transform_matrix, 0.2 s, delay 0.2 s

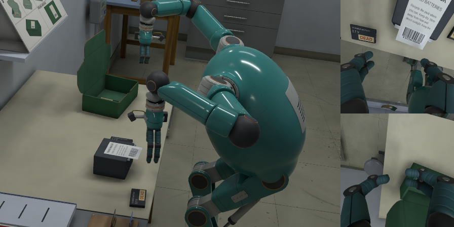R 472 -197 138, 2 0 -100, -37 93 0, 30, tips 0 -24 130, 12 23 131, -12 23 131. L 253 453 117, 0 0 -100, 36 -93 0, 104, tips 0 61 145, 12 -60 147, -12 -60 146. Base. Camera -39 1799 972, 16 -87 -46, -97 -23 11
right matrix: -0.928 -0.372 0.017 0.472 -0.372 0.928 0.003 -0.197 -0.016 -0.004 -1.000 0.138; gripper: 0.030; thumb: 0.000 -0.024 0.130; index: 0.012 0.023 0.131; middle: -0.012 0.023 0.131
left matrix: 0.932 0.363 0.001 0.253 0.363 -0.932 -0.004 0.453 0.000 0.004 -1.000 0.117; gripper: 0.104; thumb: 0.000 0.061 0.145; index: 0.012 -0.060 0.147; middle: -0.012 -0.060 0.146
base: 0.000 0.000 0.000

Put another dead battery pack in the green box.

right matrix: -0.928 -0.372 0.017 0.473 -0.372 0.928 0.003 -0.197 -0.017 -0.004 -1.000 0.137; middle: -0.012 0.024 0.132
left matrix: 0.932 0.363 0.002 0.254 0.363 -0.932 -0.004 0.452 0.001 0.005 -1.000 0.117
base: -0.061 0.018 -0.003
